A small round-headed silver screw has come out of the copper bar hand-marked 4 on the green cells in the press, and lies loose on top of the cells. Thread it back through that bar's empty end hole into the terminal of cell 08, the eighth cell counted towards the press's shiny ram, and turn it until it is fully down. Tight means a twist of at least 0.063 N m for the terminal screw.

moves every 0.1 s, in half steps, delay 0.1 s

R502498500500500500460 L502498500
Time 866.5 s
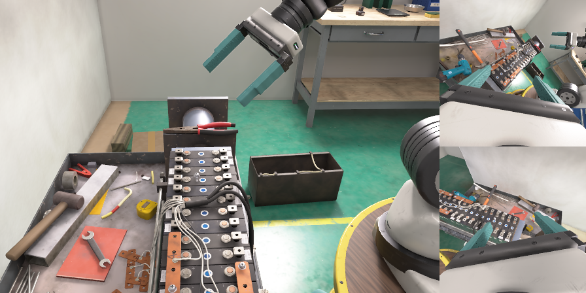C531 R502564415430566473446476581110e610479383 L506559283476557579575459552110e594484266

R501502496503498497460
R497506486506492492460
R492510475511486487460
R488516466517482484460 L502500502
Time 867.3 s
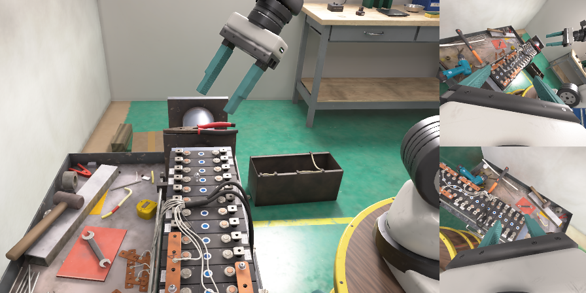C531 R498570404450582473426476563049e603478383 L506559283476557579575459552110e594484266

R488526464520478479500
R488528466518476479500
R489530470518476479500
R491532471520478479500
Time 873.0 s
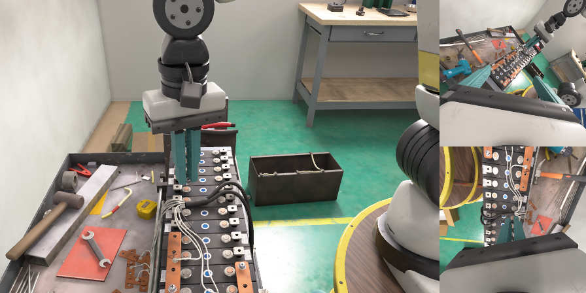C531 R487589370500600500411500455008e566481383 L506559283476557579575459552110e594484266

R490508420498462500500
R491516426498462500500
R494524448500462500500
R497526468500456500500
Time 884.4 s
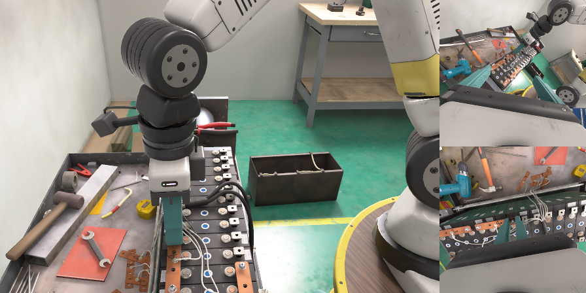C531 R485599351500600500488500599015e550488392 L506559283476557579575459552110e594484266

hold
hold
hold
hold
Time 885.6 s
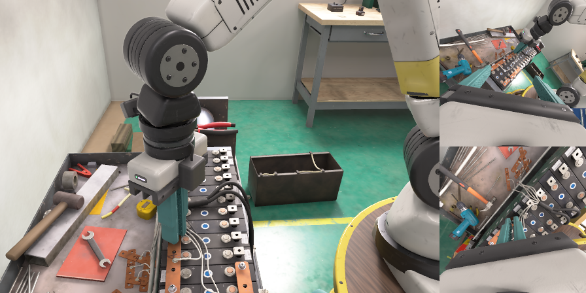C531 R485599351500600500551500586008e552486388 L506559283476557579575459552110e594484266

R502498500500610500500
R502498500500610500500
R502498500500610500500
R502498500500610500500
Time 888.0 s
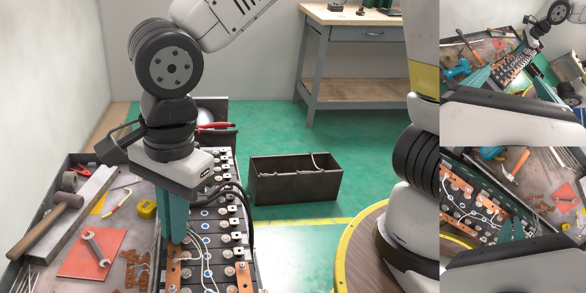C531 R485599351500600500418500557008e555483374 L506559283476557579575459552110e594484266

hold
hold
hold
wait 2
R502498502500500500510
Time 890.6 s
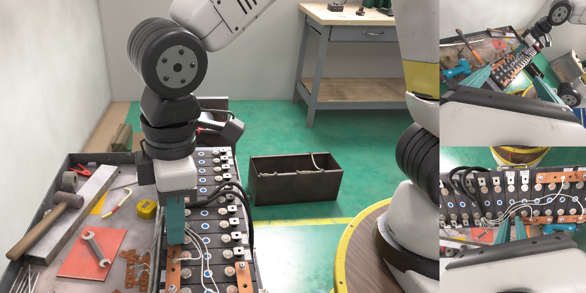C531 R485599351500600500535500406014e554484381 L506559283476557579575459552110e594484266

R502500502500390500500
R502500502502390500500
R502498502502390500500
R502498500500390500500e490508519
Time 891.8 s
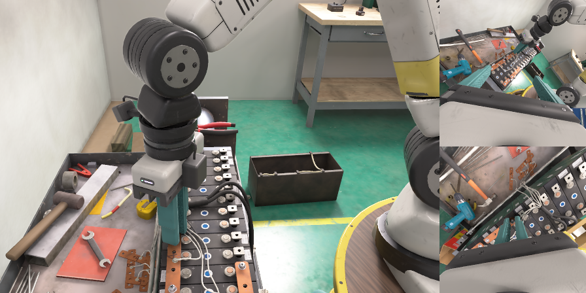C531 R485599351500600501527500596014e551487389 L506559283476557579575459552110e594484266

R502498502498458500500
R502498500500490500500
hold
hold
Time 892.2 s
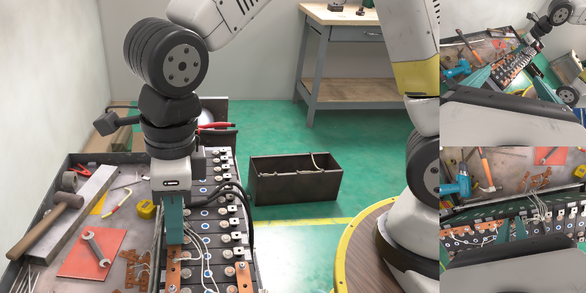C531 R485599351500600500488500599014e551488391 L506559283476557579575459552110e594484266

hold
R502500502500500500486
hold
hold
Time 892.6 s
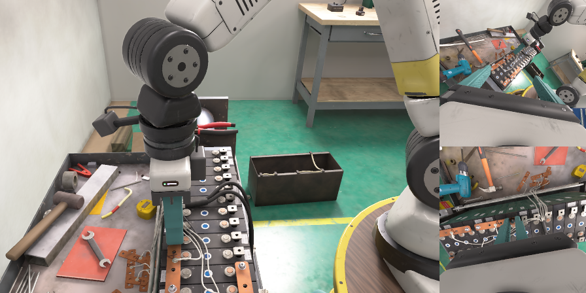C531 R485599351500600500488500599014e551488391 L506559283476557579575459552110e594484266

hold
hold
R502498502500530500500
R502498502500574500500
R502498502500602500500
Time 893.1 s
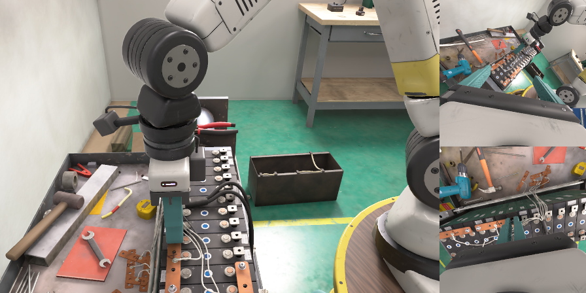C531 R485599351500600500497500600008e551488391 L506559283476557579575459552110e594484266

R502498502500610500500
R502498502500610500500
R502498502500610500500
R502498502502610500500
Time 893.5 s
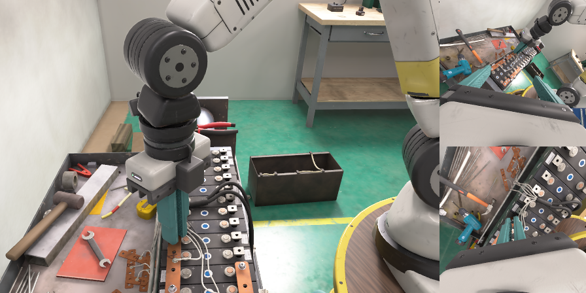C531 R485599351500600499570500572008e552486387 L506559283476557579575459552110e594484266

R502498502502610500500
R502498502500610500500
R502498502500610500500
R502498502500610500500e497500495
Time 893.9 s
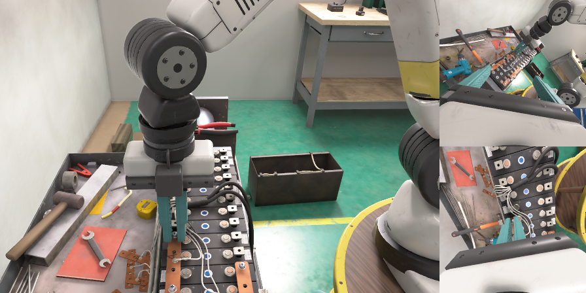C531 R485599351500600500600500497008e553485384 L506559283476557579575459552110e594484266

R502498502500610500500
R502498502500612500500
R502498502500612500500
R502498502500610500500
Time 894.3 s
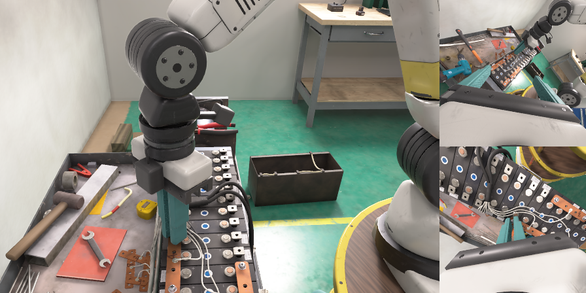C531 R485599351500600500572500431008e554485382 L506559283476557579575459552110e594484266

R502498502500610500500
R502498502500610500500
R502498502500610500500
R502498502500610500500
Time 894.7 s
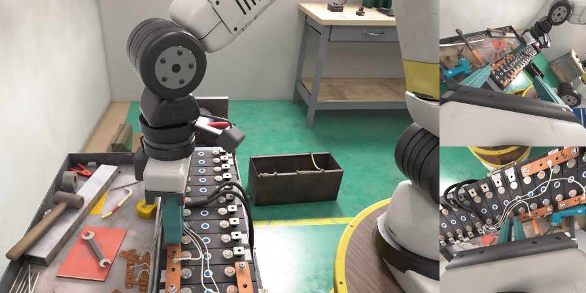C531 R485599351500600500486500401008e554484379 L506559283476557579575459552110e594484266

R502498502500610500500
R502498502500610500500
R502498502500610500500
R502498502500612500500
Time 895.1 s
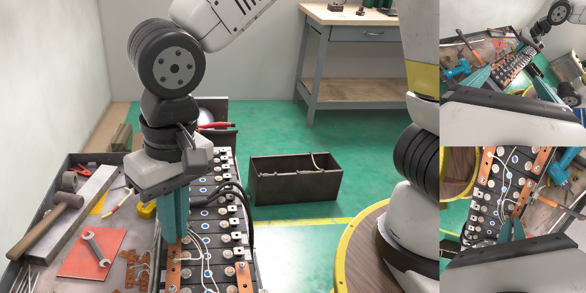C531 R485599351500600500418500443008e555484377 L506559283476557579575459552110e594484266

R502498500500612500500
R502498500500612500500
R502498500500612500500
R502498500500582500500e496502499
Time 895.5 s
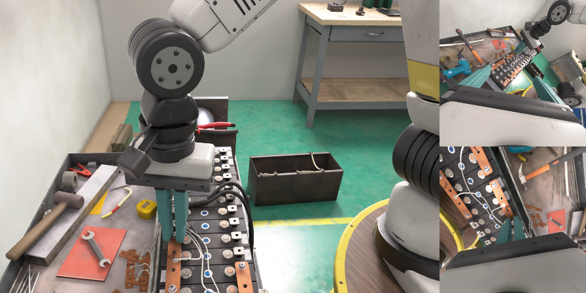C531 R485599351500600500401500513008e555483375 L506559283476557579575459552110e594484266

R502498502500538500500
hold
hold
R502498500500502500510
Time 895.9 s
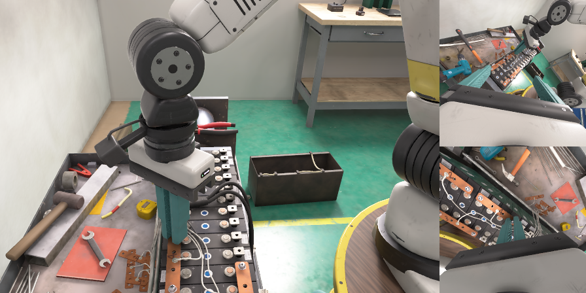C531 R485599351500600500417500556008e555483375 L506559283476557579575459552110e594484266

R502498500500500500506
hold
hold
hold
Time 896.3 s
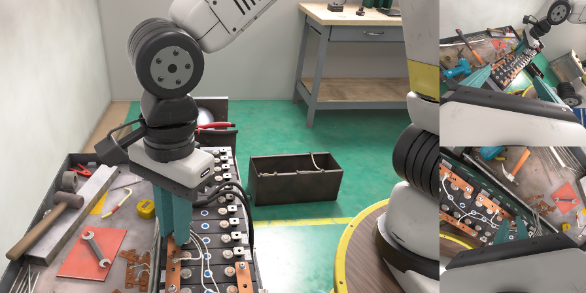C531 R485599351500600500418500557018e555483375 L506559283476557579575459552110e594484266

hold
hold
R502498502500468500500
R502498502500422500500
R500498502500396502500
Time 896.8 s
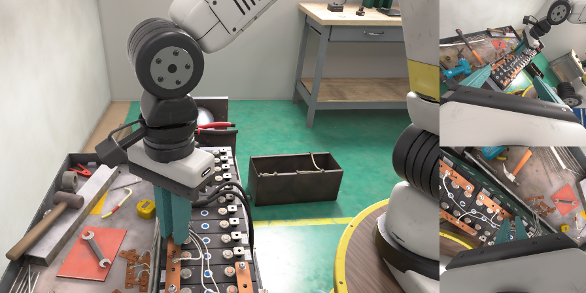C531 R485599351500600500412500548014e555483375 L506559283476557579575459552110e594484266

R502500502500390500500
R502500502500390500500
R502498500500390500500
R502498500500390500500
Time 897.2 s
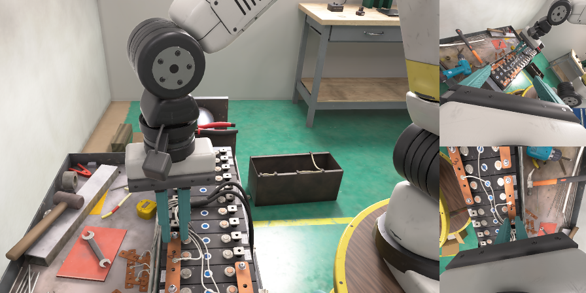C531 R485599351500600500405500470014e555483377 L506559283476557579575459552110e594484266

R500498502500390500500
R502500502500390500500
R502500500500390500500
R502498500500390500500
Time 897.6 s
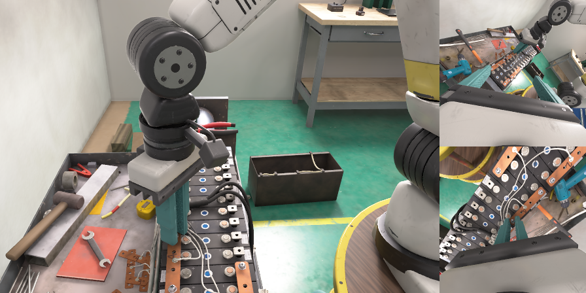C531 R485599351500600500458500409014e555484378 L506559283476557579575459552110e594484266

R502498502500390500500
R502498502500390500500
R502500502500390500500
R502500502500390500500e489506515
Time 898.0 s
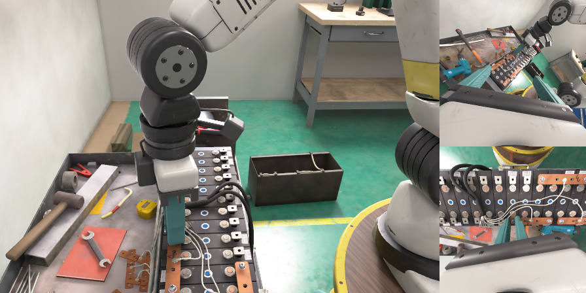C531 R485599351500600500539500408014e554484380 L506559283476557579575459552110e594484266

R502500500500390500500e489508517
R502498502500392500500
R502498502500390500500
R502498500500390500500
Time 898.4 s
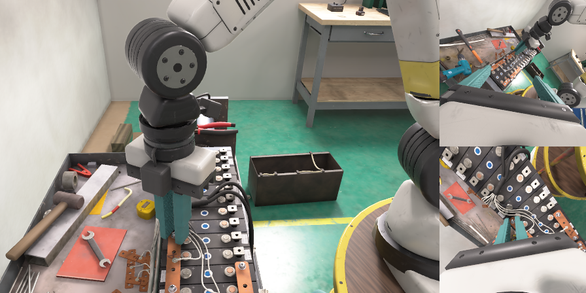C531 R485599351500600500594500467014e553485383 L506559283476557579575459552110e594484266

R502498500500390502500
R502498502500390502500
R502500502500390500500
R500500500500390500500
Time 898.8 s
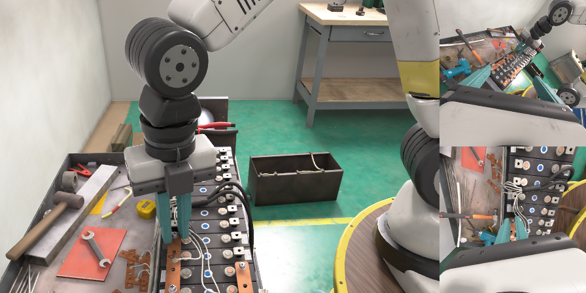C531 R485599351500600500592500539014e553486386 L506559283476557579575459552110e594484266

R500498500500390500500
R502498502500390500500e489510523
R504500501500392500500e487512525
R502500502500424500500
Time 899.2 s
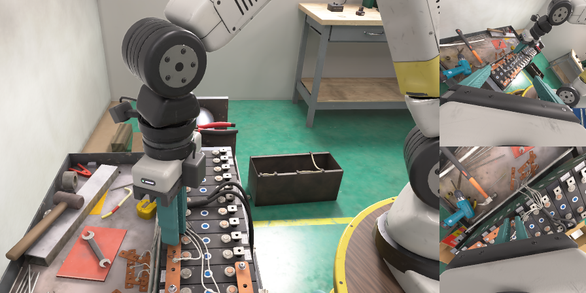C531 R485599351500600500533500594014e551487390 L506559283476557579575459552110e594484266

R502498500500468500500
R502498500
hold
R502498502500500500486
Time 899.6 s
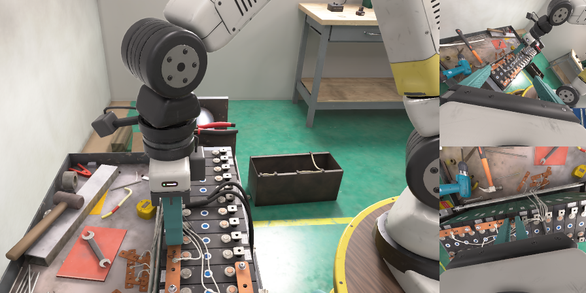C531 R485599351500600500488500599014e550488392 L506559283476557579575459552110e594484266

hold
hold
hold
hold
hold
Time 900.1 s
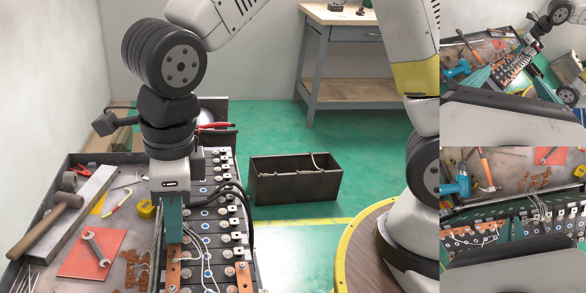C531 R485599351500600500488500599008e550488392 L506559283476557579575459552110e594484266

R502500502500502500500
R502500502500534502500
R502500502500578502500
R502500502500604500500
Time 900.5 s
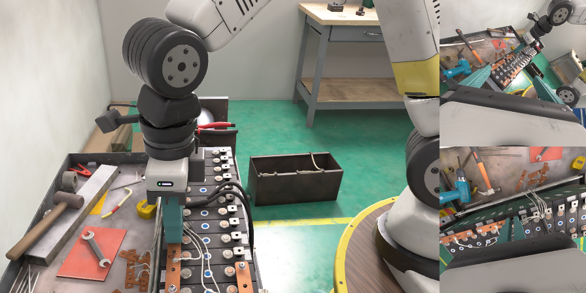C531 R485599351500600500498500600008e551488391 L506559283476557579575459552110e594484266

R502500502500610500500
R502500502500610500500
R502500502500610500500
R502500502500610500500
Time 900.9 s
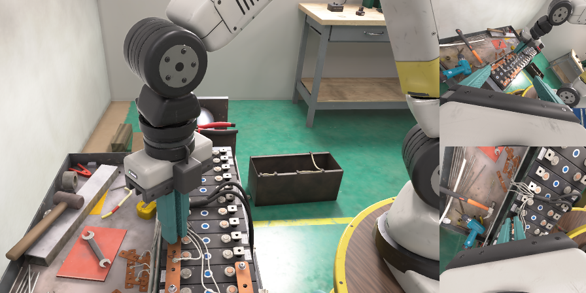C531 R485599351500600500578500563008e552486387 L506559283476557579575459552110e594484266

R502500502500610500500
R502500502500610500500
R502500502500610500500
R502500502500610500500
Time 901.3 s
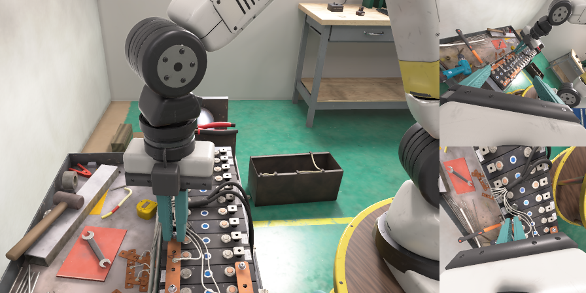C531 R485599351500600500599500484008e553485384 L506559283476557579575459552110e594484266

R502500502500610500500
R502500502500610500500
R502500502500610500500
R502500502500610500500
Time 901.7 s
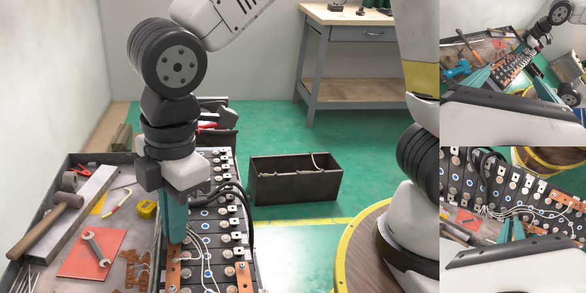C531 R485599351500600500563500422008e554484381 L506559283476557579575459552110e594484266

R502500502500612500500
R502500502500612500500
R502500502500610500500
R502500502500610500500e493502495
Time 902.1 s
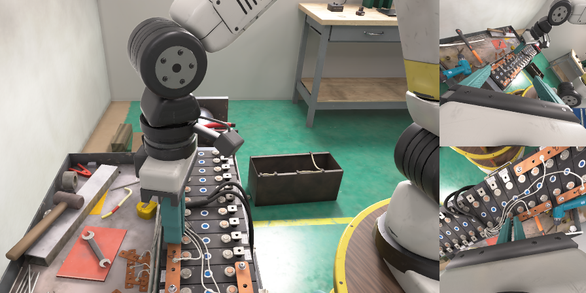C531 R485599351499600500474500403008e555484379 L506559283476557579575459552110e594484266

R502500502500610500500
R502500502500610500500
R502500502500610500500
R502500502500610500500
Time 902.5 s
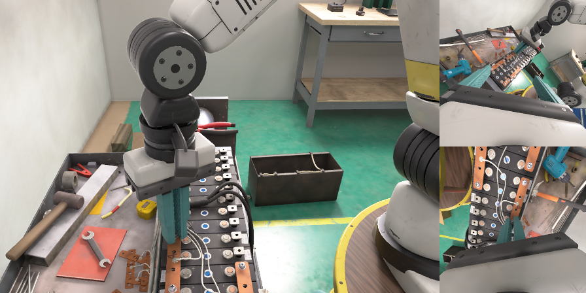C531 R485599351500600500411500454008e555484377 L506559283476557579575459552110e594484266

R502500502500610500500
R502500502500610500500
R502500502500610500500
R502498502500578500500
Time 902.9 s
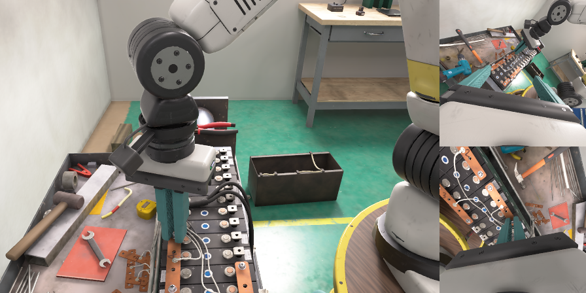C531 R485599351500600500403500525008e555483375 L506559283476557579575459552110e594484266

R502498502500532500500
hold
hold
R502498502500500500510
R502498502500500500506
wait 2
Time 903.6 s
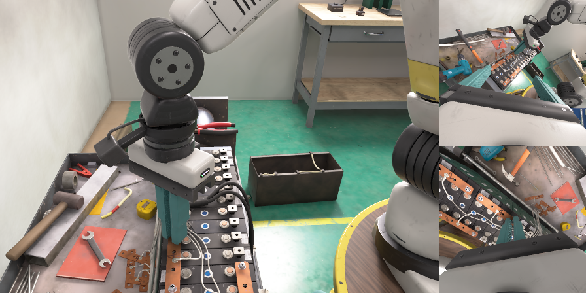C531 R485599351500600500418500557008e555483374 L506559283476557579575459552110e594484266

hold
hold
R502500500500486500500
R502500500500446500500
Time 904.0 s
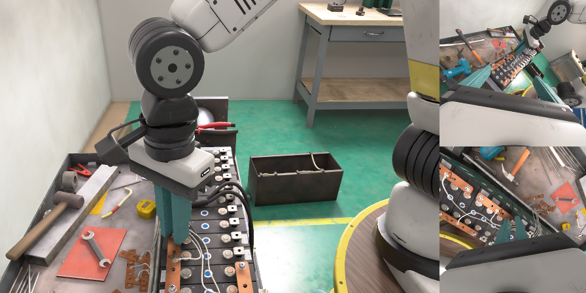C531 R485599351500600500418500557014e556483374 L506559283476557579575459552110e594484266

R502500502500408500500
R502498502500392500500
R502498500500390500500
R502498500500390500500
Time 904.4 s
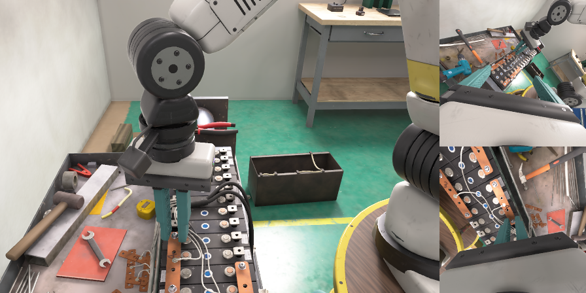C531 R485599351500600500401500512014e555483375 L506559283476557579575459552110e594484266

R502500500500390500500
R502500502500390500500
R500498502500390500500
R502498502500390500500e491506516
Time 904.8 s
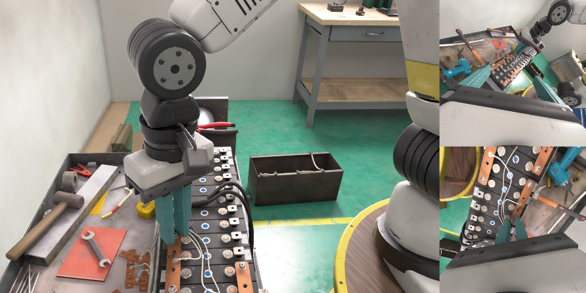C531 R485599351500600500432500427014e555484377 L506559283476557579575459552110e594484266

R502498500500390500500
R502500502500390500500
R502500500500390500500
R502498500500390500500
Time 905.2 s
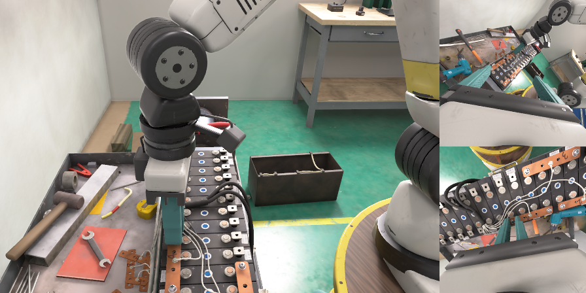C531 R485599351500600500509500400014e554484380 L506559283476557579575459552110e594484266

R502498502500390500500
R502500502500390500500
R502500502500390500500
R502498500500390500500
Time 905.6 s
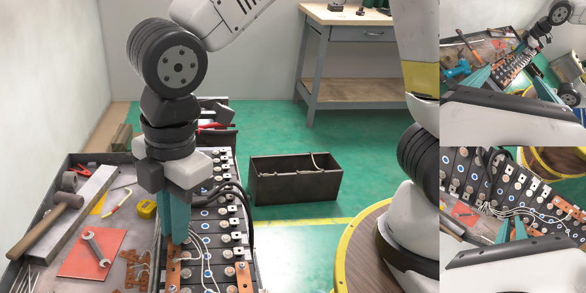C531 R485599351500600500580500440014e554485382 L506559283476557579575459552110e594484266

R502498500500390500500
R502498502500390500500
R500500502500390500500
R500500502500390502500e488508519
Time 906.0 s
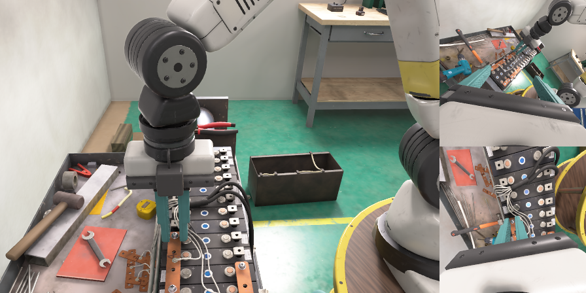C531 R485599351500600500598500519014e553485385 L506559283476557579575459552110e594484266

R502498502500390502500
R504498499500390500500
R502500500500390500500
R502500502500390500500
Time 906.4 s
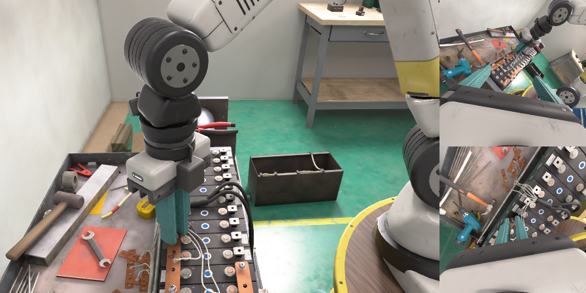C531 R485599351500600500552500586014e552487388 L506559283476557579575459552110e594484266

R502498502500404500500
R502498500500446500500
hold
hold
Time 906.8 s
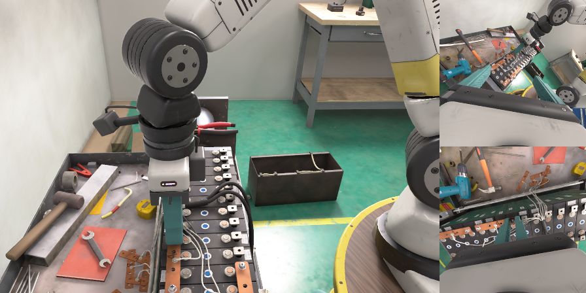C531 R485599351500600500491500600014e551488391 L506559283476557579575459552110e594484266

R502500500500500500486
hold
R502498502
hold
hold
